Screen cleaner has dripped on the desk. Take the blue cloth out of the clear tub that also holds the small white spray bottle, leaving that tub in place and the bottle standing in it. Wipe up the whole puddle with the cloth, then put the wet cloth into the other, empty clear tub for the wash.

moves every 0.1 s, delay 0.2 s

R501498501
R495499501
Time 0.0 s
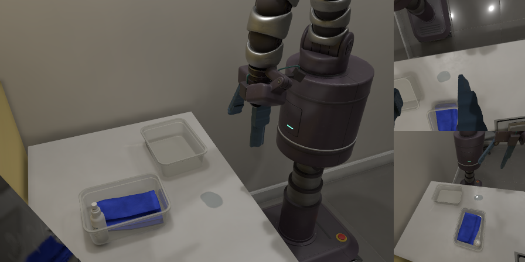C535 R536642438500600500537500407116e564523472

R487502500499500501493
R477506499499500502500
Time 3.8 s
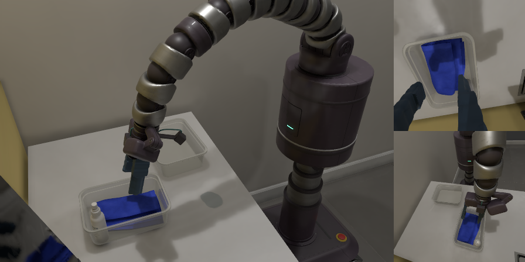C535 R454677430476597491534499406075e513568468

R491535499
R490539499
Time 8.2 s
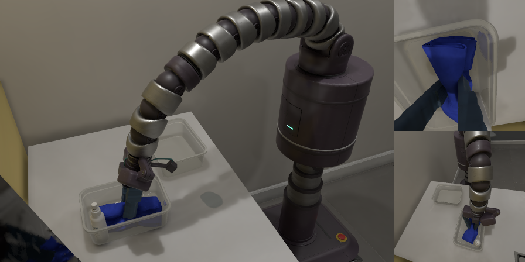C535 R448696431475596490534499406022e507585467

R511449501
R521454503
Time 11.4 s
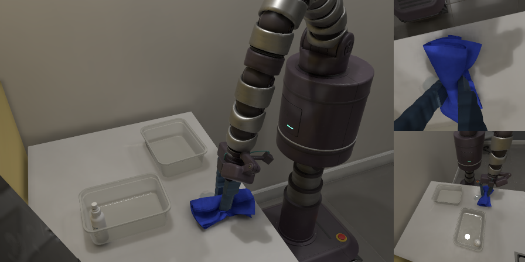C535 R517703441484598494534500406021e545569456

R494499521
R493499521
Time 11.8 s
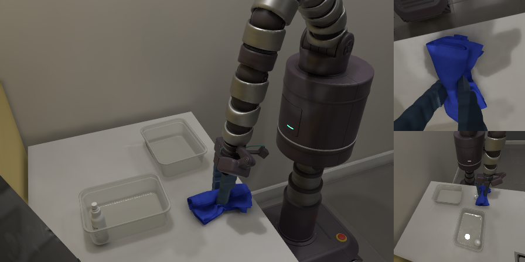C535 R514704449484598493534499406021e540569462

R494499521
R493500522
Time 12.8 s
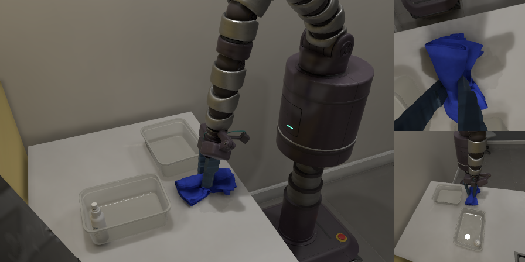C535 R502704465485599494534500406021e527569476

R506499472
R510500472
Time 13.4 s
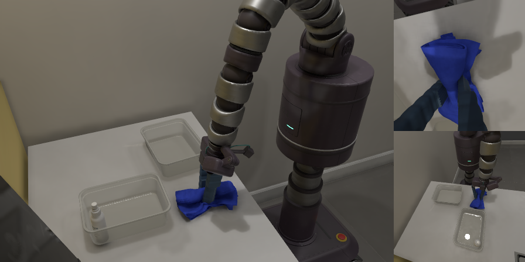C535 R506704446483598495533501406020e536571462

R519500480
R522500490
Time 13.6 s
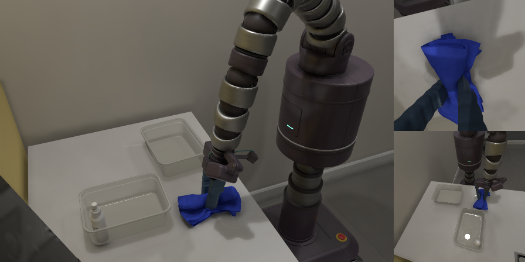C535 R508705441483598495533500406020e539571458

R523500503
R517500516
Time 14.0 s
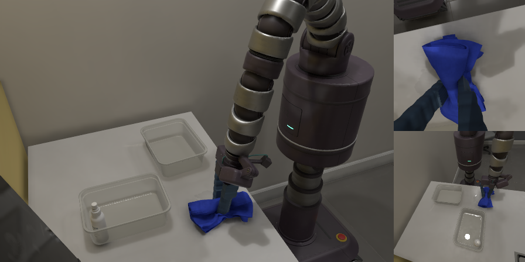C535 R517705440483598493534500406020e545571456

R490500530
R490500530
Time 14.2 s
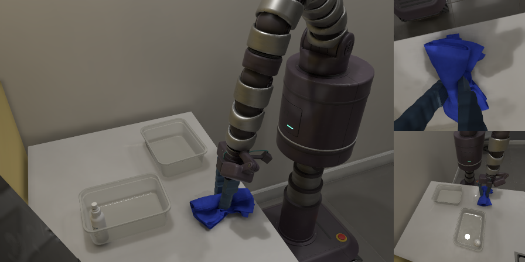C535 R516705446484598493534499406020e542570460

R490500530
R490499530
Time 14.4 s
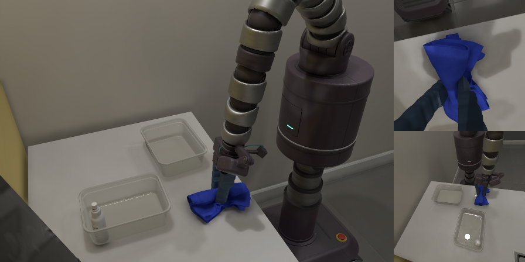C535 R513705452484598493534499406020e538570464

R490500530
R490500528
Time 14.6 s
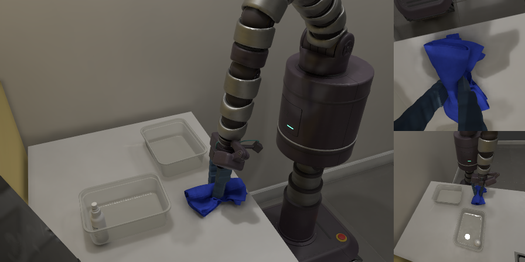C535 R511705458484598493534499406020e534569469

R492500524
R495500517
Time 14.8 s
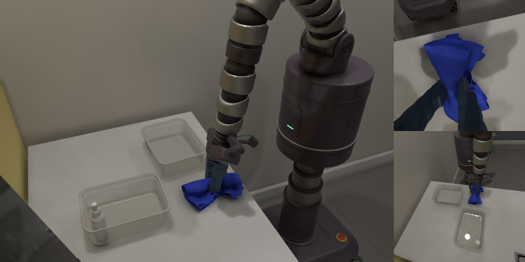C535 R508705464484598493534499406020e531569473

R498500509
hold
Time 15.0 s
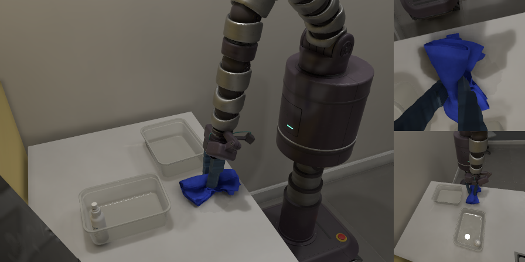C535 R507705467484598493534499406020e529569476

hold
hold
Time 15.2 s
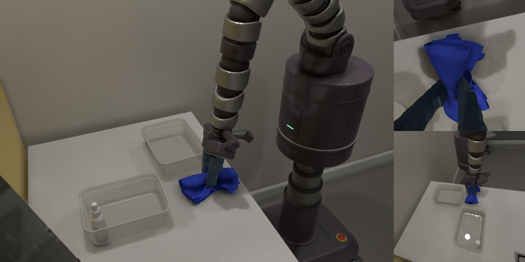C535 R507705468484598494534500406020e529569476

hold
hold
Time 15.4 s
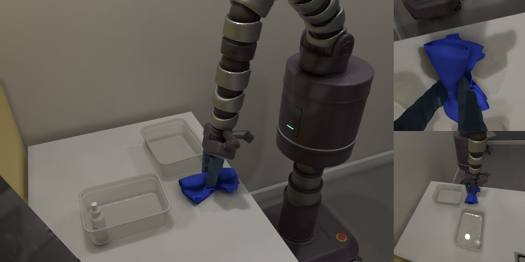C535 R507705468483598494534500406020e530569476

hold
hold
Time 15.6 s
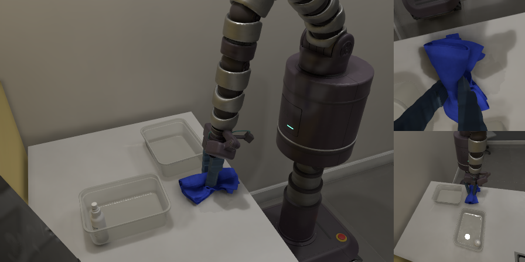C535 R507705468483598494534500406020e530569476

hold
hold
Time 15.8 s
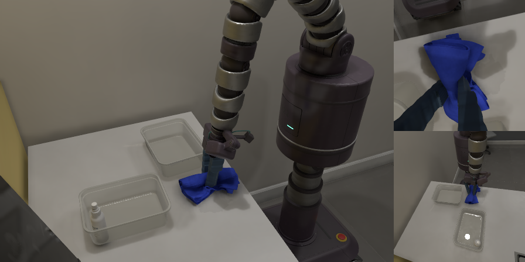C535 R507705468483598494534500406020e530569476

hold
hold
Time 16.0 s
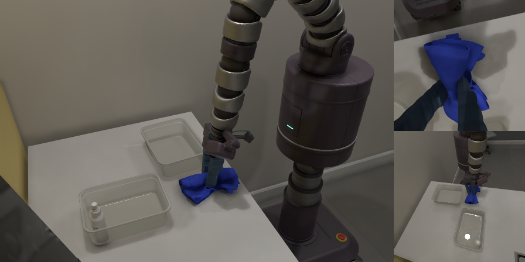C535 R507705468483598494534500406020e530569476

hold
hold
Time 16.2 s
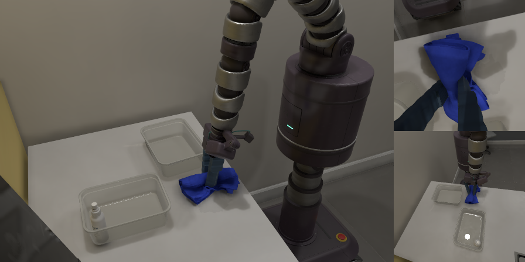C535 R507705468483598494534500406020e530569476

hold
hold
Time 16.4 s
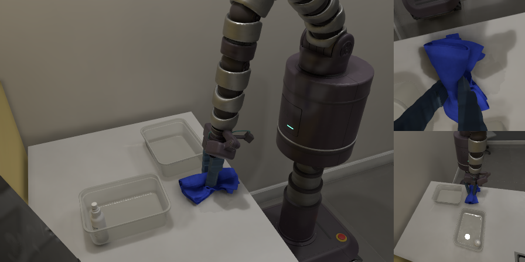C535 R507705468483598494534500406020e530569476

hold
hold
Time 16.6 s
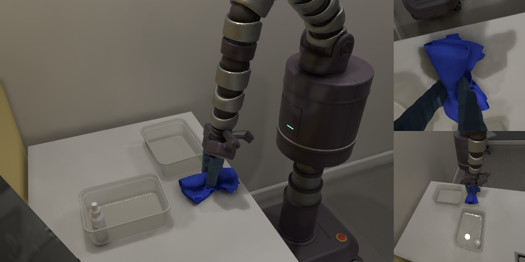C535 R507705468483598494534500406020e530569476

hold
hold
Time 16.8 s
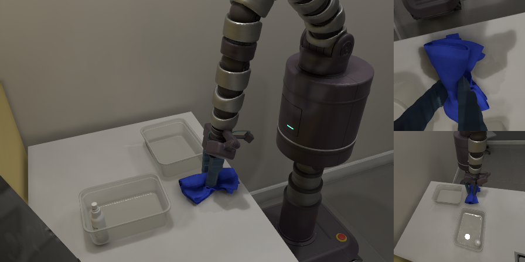C535 R507705468483598494534500406020e530569476

hold
hold
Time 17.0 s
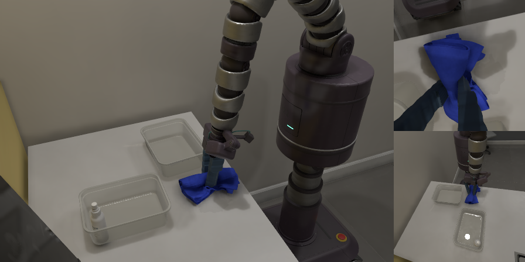C535 R507705468483598494534500406020e530569476

hold
hold
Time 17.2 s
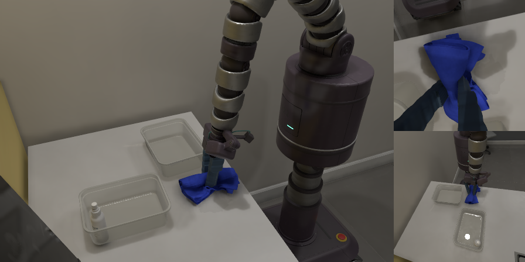C535 R507705468483598494534500406020e530569476

hold
hold
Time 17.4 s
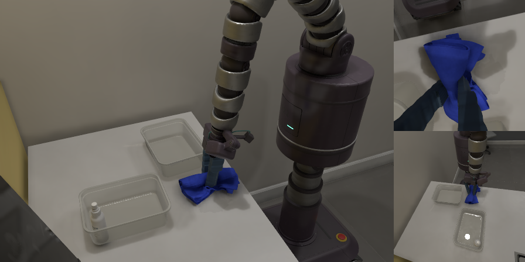C535 R507705468483598494534500406020e530569476

hold
hold
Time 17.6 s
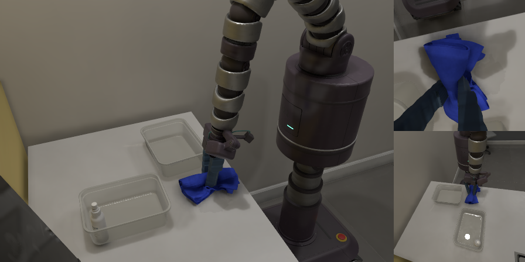C535 R507705468483598494534500406020e530569476

hold
hold
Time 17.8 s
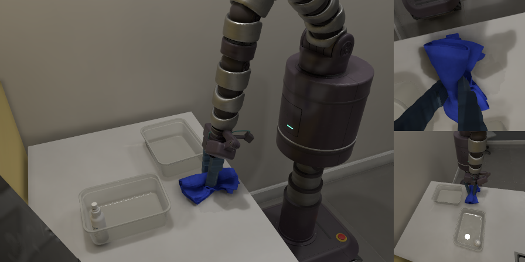C535 R507705468483598494534500406020e530569476

hold
hold
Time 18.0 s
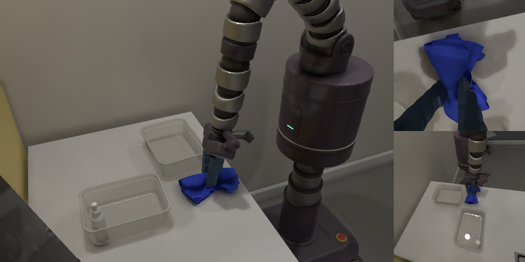C535 R507705468483598494534500406020e530569476

hold
hold
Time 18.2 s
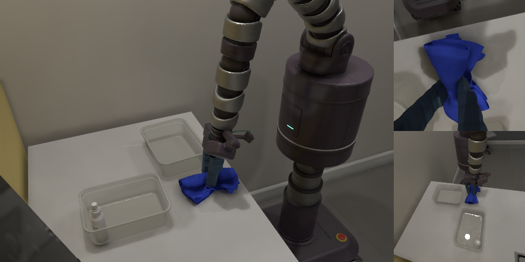C535 R507705468483598494534500406020e530569476

hold
hold
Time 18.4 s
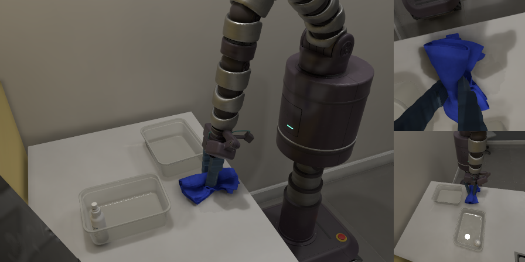C535 R507705468483598494534500406020e530569476

hold
hold
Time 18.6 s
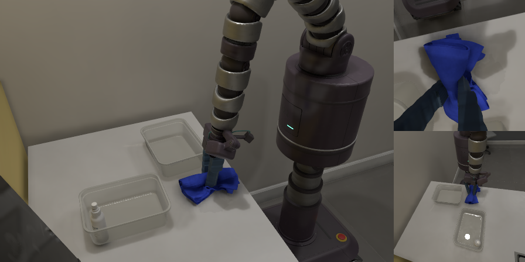C535 R507705468483598494534500406020e530569476

hold
hold
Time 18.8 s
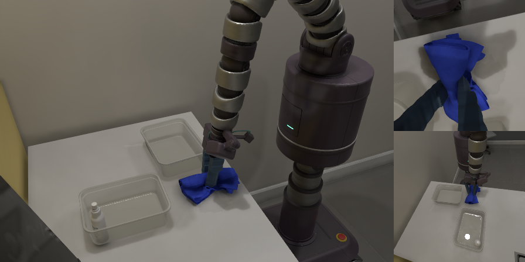C535 R507705468483598494534500406020e530569476

hold
hold
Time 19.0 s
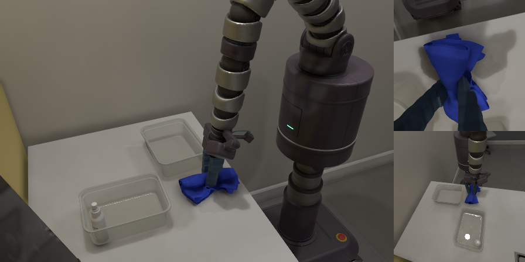C535 R507705468483598494534500406020e530569476

R500491503500501500500
R499479503
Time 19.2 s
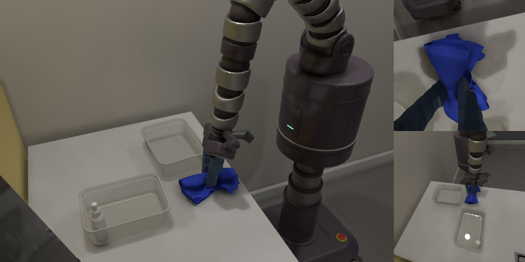C535 R507705468483598494534500406020e530569476

R499466504500502500500
R498456504500503500500
